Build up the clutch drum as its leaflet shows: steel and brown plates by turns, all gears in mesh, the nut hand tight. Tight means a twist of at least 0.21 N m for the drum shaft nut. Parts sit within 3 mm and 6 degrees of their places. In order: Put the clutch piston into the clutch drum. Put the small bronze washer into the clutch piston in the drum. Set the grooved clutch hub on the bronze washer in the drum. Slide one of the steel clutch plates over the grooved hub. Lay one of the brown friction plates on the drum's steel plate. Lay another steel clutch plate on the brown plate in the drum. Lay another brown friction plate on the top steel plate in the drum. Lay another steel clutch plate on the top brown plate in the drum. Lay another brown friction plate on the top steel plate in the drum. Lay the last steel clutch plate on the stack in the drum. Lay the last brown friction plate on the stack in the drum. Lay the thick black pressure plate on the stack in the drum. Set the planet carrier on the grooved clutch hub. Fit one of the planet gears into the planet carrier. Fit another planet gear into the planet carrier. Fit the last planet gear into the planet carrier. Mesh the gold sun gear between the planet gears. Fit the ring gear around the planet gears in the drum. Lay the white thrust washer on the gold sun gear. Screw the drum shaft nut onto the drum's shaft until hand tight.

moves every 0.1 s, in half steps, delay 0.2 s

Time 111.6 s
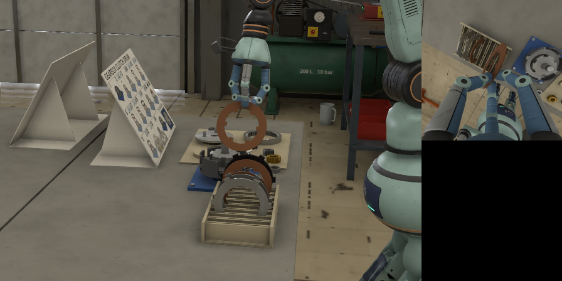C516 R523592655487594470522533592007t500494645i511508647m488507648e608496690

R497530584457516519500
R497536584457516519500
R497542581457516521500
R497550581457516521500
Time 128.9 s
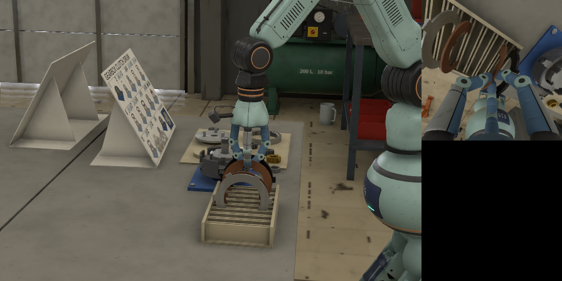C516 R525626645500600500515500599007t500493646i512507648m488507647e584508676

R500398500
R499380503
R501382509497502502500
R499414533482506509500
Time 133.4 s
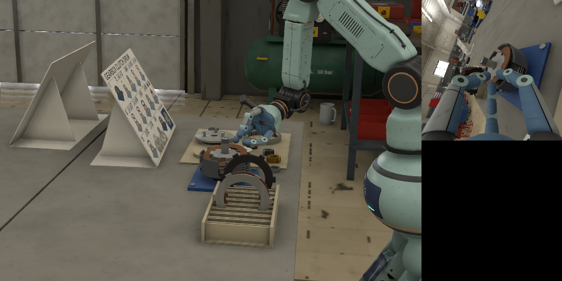C516 R523628705437526427516596521015t500489646i515509648m485509646e572527734

R469424437544484476500
R473442404545480478500t500498500i498499499m501499499
R486470383544480480500
R493486371543478481500
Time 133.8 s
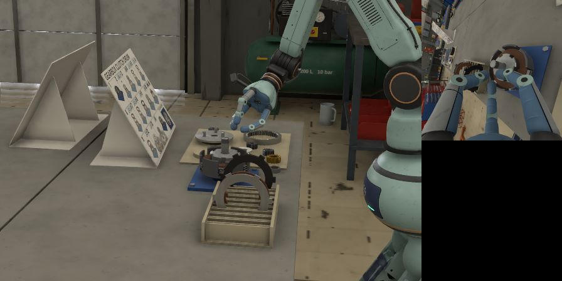C516 R520616698449556435531583547015t500486647i514508647m486508647e587507712

R497492367541478480500
R498494364541480480500
R496492365541480482500
R495492363540480481500
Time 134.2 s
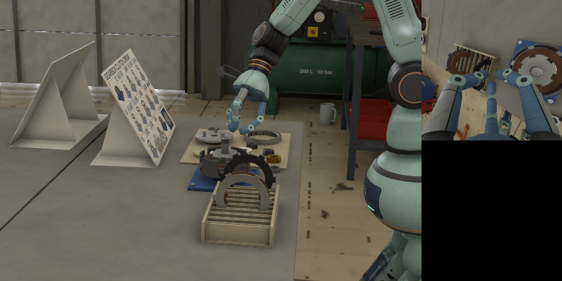C516 R520613671469581450531558575015t500485646i513508647m487508646e598500694

R496496365541482480500
R497498371540482481500
R500500379536484483500
R500510400529486487500
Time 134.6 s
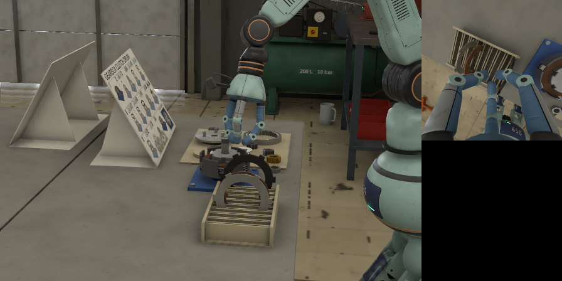C516 R520612642487596476524527593015t500485646i513508647m487508646e593502683

R500520423520490490500
R501524451510494494500
R501524474503498498500
R501516490
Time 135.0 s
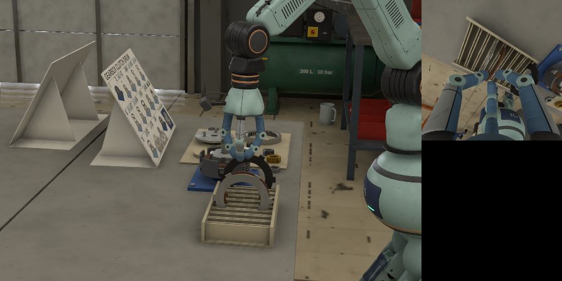C516 R520614621499600498516502599015t500485646i513508647m487508646e583511667

hold
R500500500500500500500
hold
hold
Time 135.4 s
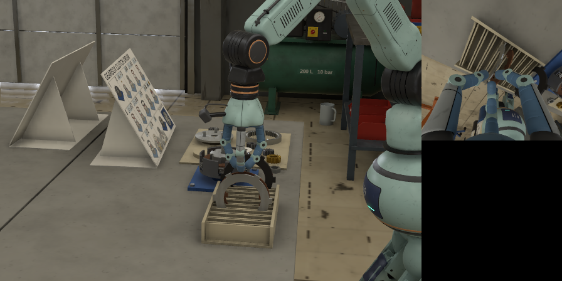C516 R521618617500600500515500599015t500485646i513508647m487508646e580514664

R502516503
R506530506
R505534504
R503530501
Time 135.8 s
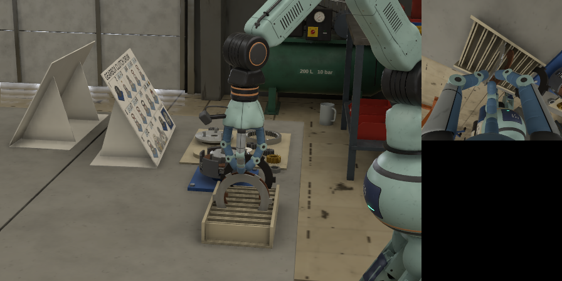C516 R521620618500600500515500599015t500485646i513508647m487508646e580514664

R500518500
R500506500
hold
hold
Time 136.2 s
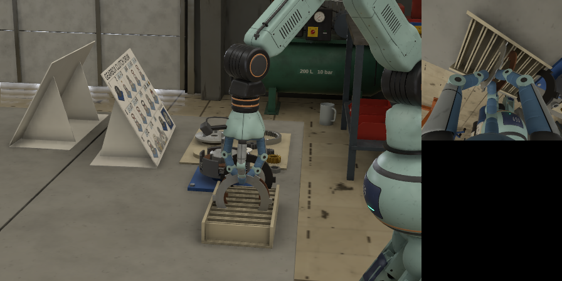C516 R521625618500600500515500599015t500485646i513508647m487508646e578515663

Rt500511498i499499500m501499500
Rt500514496
Ri499499500
Rt500512495i498499500m502499500
Rt500516492i498496499m503496500
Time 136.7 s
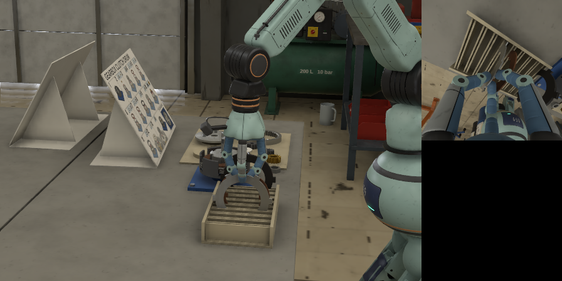C516 R521625618500600500515500599010t500492645i513508647m487508647e579515663

Rt500516491i497494499m503494500
Ri496491497m504490498
Ri496487496m504487496
Ri496484494m504484493
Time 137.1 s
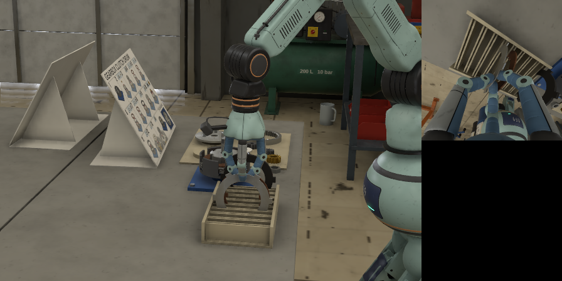C516 R521625618500600500515500599008t500497644i512510648m488511648e579515663

hold
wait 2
R500480500
R500456500
R500424500
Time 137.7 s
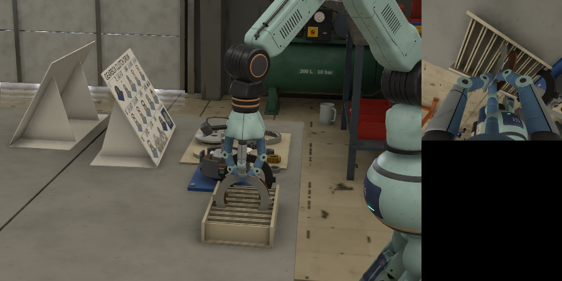C516 R521625618500600500515500599007t500495645i512508647m488508647e579515663

R500396500
R500382504498500501500
R501384513495502503500i499498500m500498500
R502416550482508509500i499497499m500497499
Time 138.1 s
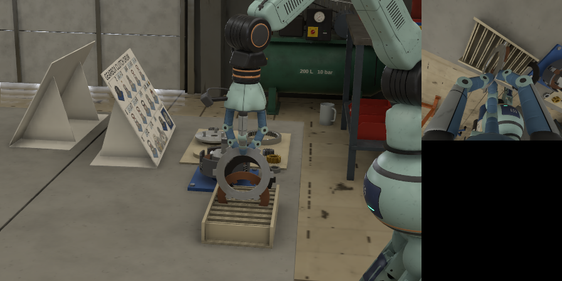C516 R521606618499600500515500599007t500495645i512508647m488508647e584511666

R501460588468512512500i499495498m501495498
R502488608458514516500i498490497m501490497
R502506613457516519500i498486495m502486495
R502516613457518519500i497483494m502483494
